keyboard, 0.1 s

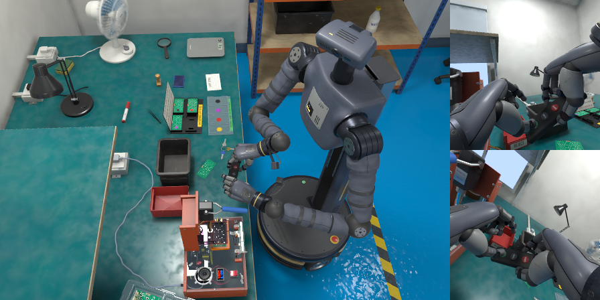R 35 1324 878, -38 92 -7, -93 -37 3, 20, tips 14 23 124, 16 69 126, 6 45 63, -10 43 56, -22 41 51. L 10 1322 826, -52 50 69, 71 70 3, 27, tips 15 -18 125, 15 -76 125, 6 -44 74, -10 -41 66, -22 -40 60. Base. Camera 1542, 0 81 59, 100 0 0

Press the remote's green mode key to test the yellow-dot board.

R> x15 L> d3 r6 s4 x1
